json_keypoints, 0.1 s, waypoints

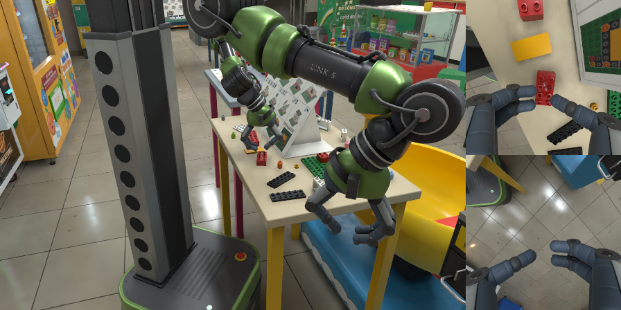R 576 -361 166, 0 0 -100, 100 0 0, 19, tips 0 -18 129, 12 17 131, -12 17 131. L 248 109 42, 0 0 -100, 95 32 0, 19, tips 0 18 130, 12 -18 131, -12 -18 131. Base. Camera 605 -820 542, -39 80 -46, 90 43 -3
{"right": {"points": [576.7, -360.8, 286.0, 557.0, -360.6, 166.0, 595.7, -360.6, 165.9], "thumb": [0.0, -18.5, 129.4], "index": [11.5, 17.3, 130.6], "middle": [-11.5, 17.3, 130.6]}, "left": {"points": [248.5, 108.8, 162.0, 266.8, 115.3, 42.0, 230.1, 102.7, 42.0], "thumb": [0.0, 18.3, 129.7], "index": [11.5, -17.5, 130.9], "middle": [-11.5, -17.7, 131.1]}, "base": [0.0, 0.0, 0.000]}

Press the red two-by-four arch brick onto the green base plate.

{"right": {"points": [576.8, -361.0, 285.4, 557.1, -360.9, 165.4, 596.3, -360.9, 165.4], "thumb": [0.0, -18.8, 129.4], "index": [11.5, 17.8, 130.5], "middle": [-11.5, 17.8, 130.5]}, "left": {"points": [250.0, 105.0, 142.5, 268.3, 111.2, 22.5, 231.7, 98.3, 22.5], "thumb": [0.0, 18.6, 128.8], "index": [11.5, -17.4, 131.1], "middle": [-11.5, -17.7, 130.5]}, "base": [0.2, -0.1, 0.000]}
